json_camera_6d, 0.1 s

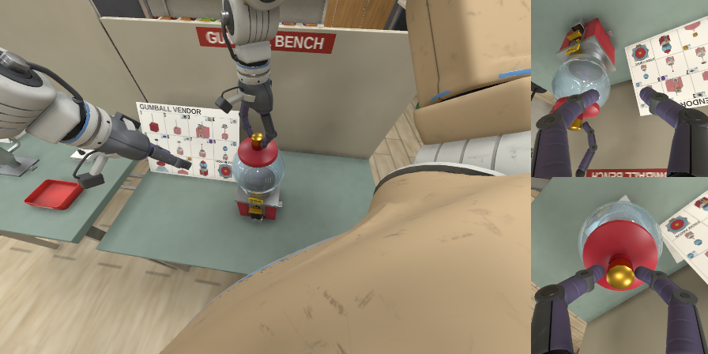R -21 -100 449, 0 58 81, -66 -61 44, 35, tips 0 -26 146, 0 25 147. L -200 -42 389, 25 16 96, -87 -40 29, 47, tips 0 32 146, 0 -32 147. Base. Head -37 54. Camera 664, 0 -58 -81
{"right": {"position": [-0.021, -0.100, 0.449], "rotation": [-0.750, 0.538, -0.386, -0.662, -0.609, 0.437], "gripper": 0.035, "thumb": [0.000, -0.026, 0.146], "index": [0.000, 0.025, 0.147]}, "left": {"position": [-0.200, -0.042, 0.389], "rotation": [-0.432, 0.901, -0.041, -0.867, -0.402, 0.293], "gripper": 0.047, "thumb": [0.000, 0.032, 0.146], "index": [0.000, -0.032, 0.147]}, "base": [0.000, 0.000, 0.000], "head": [-0.643, 0.948]}

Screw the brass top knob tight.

{"right": {"position": [-0.021, -0.100, 0.450], "rotation": [-0.714, 0.570, -0.406, -0.700, -0.581, 0.415], "gripper": 0.035, "thumb": [0.000, -0.026, 0.146], "index": [0.000, 0.026, 0.147]}, "left": {"position": [-0.200, -0.042, 0.389], "rotation": [-0.432, 0.901, -0.041, -0.867, -0.402, 0.293], "gripper": 0.047, "thumb": [0.000, 0.032, 0.146], "index": [0.000, -0.032, 0.147]}, "base": [0.000, 0.000, 0.000], "head": [-0.643, 0.948]}
